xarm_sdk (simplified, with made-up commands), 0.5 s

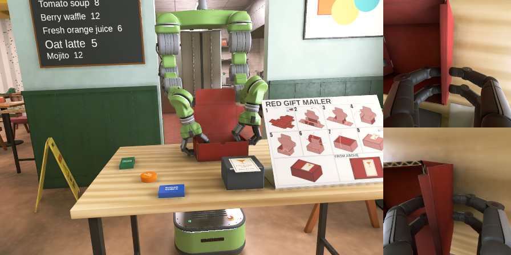R 459 -89 15, -7 24 -97, 1 -97 -24, 21, tips 18 -21 128, 18 16 129, -18 16 129, -18 -19 129. L 486 116 53, 1 -19 -98, -2 98 -19, 6, tips 18 10 129, 18 -12 129, -18 -11 130, -18 10 129. Base. Camera 1499 -174 368, -97 6 -22, 7 100 -4
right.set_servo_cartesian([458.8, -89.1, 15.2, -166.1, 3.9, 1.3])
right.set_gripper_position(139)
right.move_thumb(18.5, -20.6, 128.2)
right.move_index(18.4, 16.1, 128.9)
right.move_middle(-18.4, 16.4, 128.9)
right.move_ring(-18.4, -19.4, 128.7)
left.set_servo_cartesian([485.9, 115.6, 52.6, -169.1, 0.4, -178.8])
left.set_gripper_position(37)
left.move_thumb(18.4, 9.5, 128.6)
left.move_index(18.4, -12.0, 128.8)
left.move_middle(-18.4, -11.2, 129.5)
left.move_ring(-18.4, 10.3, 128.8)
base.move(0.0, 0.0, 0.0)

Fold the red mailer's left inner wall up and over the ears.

right.set_servo_cartesian([459.0, -92.6, 16.6, -166.0, 3.8, 1.4])
right.set_gripper_position(0)
right.move_thumb(18.4, -13.6, 124.7)
right.move_index(18.4, -0.3, 118.9)
right.move_middle(-18.4, 0.4, 118.9)
right.move_ring(-18.4, 0.8, 119.8)
left.set_servo_cartesian([483.7, 114.7, 47.0, -168.4, 0.1, -178.9])
left.set_gripper_position(0)
left.move_thumb(18.4, -0.2, 123.9)
left.move_index(18.4, 5.3, 118.4)
left.move_middle(-18.4, 11.7, 112.5)
left.move_ring(-18.4, -9.1, 116.1)
base.move(-0.1, -0.1, 0.0)
